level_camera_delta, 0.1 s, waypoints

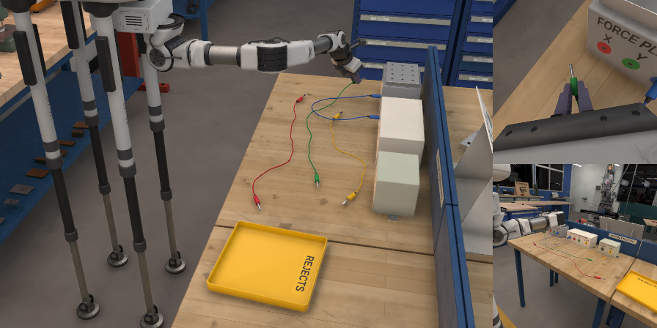R 399 911 1949, 47 82 33, 58 -1 -81, 12. Base. Camera 971, -1 55 83, 100 1 0

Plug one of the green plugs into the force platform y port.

R491494480500546500488 B500501500
